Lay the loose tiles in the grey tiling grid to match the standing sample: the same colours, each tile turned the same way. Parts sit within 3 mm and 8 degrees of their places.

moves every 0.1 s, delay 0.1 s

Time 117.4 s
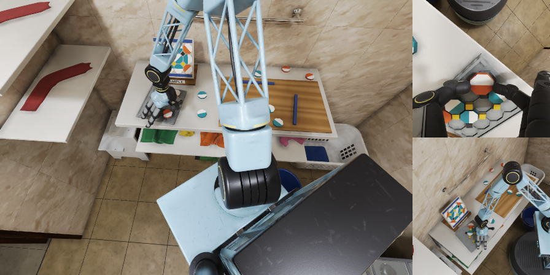C561 R450704401495600497415494448041t500468659i530619662m500532661r470618662e510537377

hold
R499500499
hold
hold
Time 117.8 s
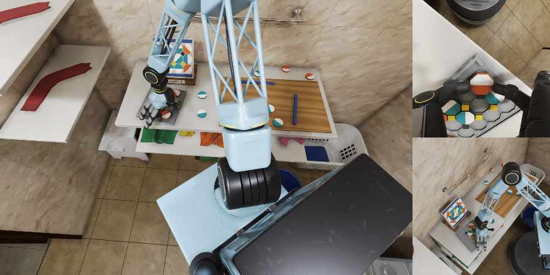C561 R448704400495600497415494448041t500468659i530619662m500532661r470618662e508537378

hold
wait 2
R501501501
R501503502
R500504502
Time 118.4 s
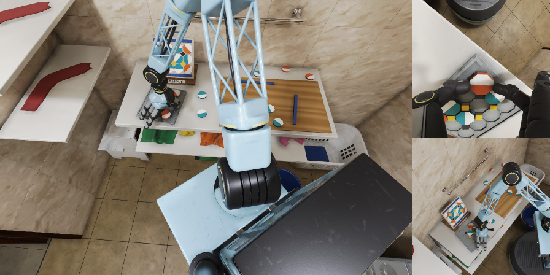C561 R448705401495600497415494448041t500468659i530619662m500532661r470618662e508537378

R500504501
R500504500
R500503500
R500502500
